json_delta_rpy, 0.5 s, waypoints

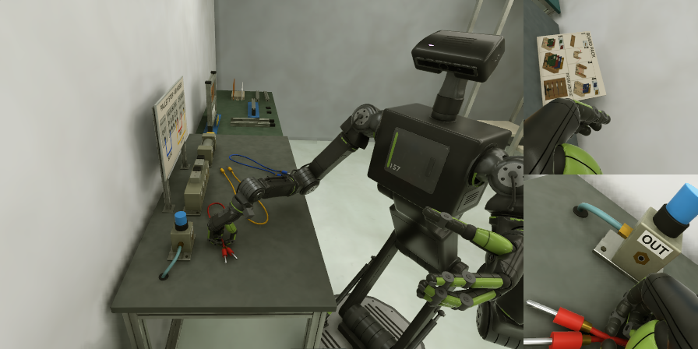R 572 -281 837, 4 11 -99, 91 -42 -1, 0, tips 17 31 107, 20 47 106, 7 43 71, -10 41 64, -21 39 58. L 499 278 1261, 64 -76 13, -76 -60 25, 96, tips 15 12 123, 21 -106 124, 4 -106 125, -13 -107 122, -28 -104 102. Base. Camera 874 415 1540, -47 -73 -49, -85 52 4

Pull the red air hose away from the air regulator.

{"right": {"position": {"x": -0.1, "y": -0.2, "z": -1.4}, "rotation": {"roll": 0.0, "pitch": 0.1, "yaw": 0.0}, "thumb": {"thumb_x": 4.0, "thumb_y": 22.0, "thumb_z": -14.0}, "index": {"index_x": 4.1, "index_y": -18.6, "index_z": -16.3}, "middle": {"middle_x": 0.0, "middle_y": 0.1, "middle_z": -5.5}, "ring": {"ring_x": 0.1, "ring_y": -0.2, "ring_z": -5.6}, "little": {"little_x": 0.5, "little_y": 1.0, "little_z": -4.5}}, "left": {"position": {"x": 0.3, "y": -0.1, "z": -0.1}}, "base": {"forward": 0.0, "left": -0.1, "turn_left": 0.0}}
